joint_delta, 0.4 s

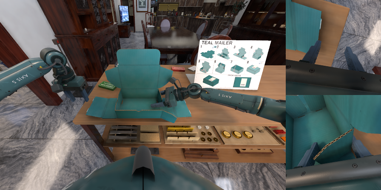R joints 74 50 -91 99 -51 31 -63, 499 -64 838, 20 85 -48, 98 -21 3, 75. L joints 75 60 -65 101 -96 103 -141, 459 322 885, 1 0 -100, -1 100 0, 59. Torso joints 289. Base. Head 0 42. Camera 112 0 1224, 75 0 -67, 0 -100 0

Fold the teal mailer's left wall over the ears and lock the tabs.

R502497484499479493502499 L452500483501472443498500 B500500500
